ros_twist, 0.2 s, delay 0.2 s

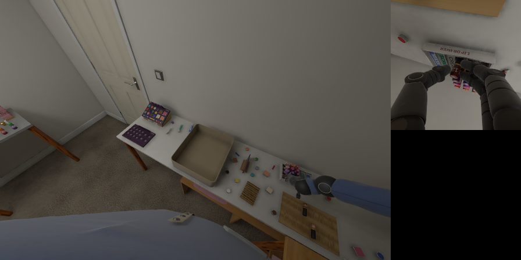R 643 -525 77, 53 -36 -76, 23 93 -28, 20, tips 0 -23 177, 15 19 178, -15 21 179. Base. Camera 129 16 968, 61 22 -76, 33 -95 -1

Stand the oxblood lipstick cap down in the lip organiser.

twist: {linear: {x: -0.003, y: -0.002, z: 0.069}, angular: {x: 0.00, y: 0.00, z: 0.00}}
gripper: {position: 0.020}
thumb: {thumb_x: 0.000, thumb_y: 0.000, thumb_z: 0.000}
index: {index_x: 0.000, index_y: 0.000, index_z: 0.000}
middle: {middle_x: 0.000, middle_y: 0.000, middle_z: 0.000}
cmd_vel: {linear: {x: 0.000, y: 0.000}, angular: {z: 0.00}}
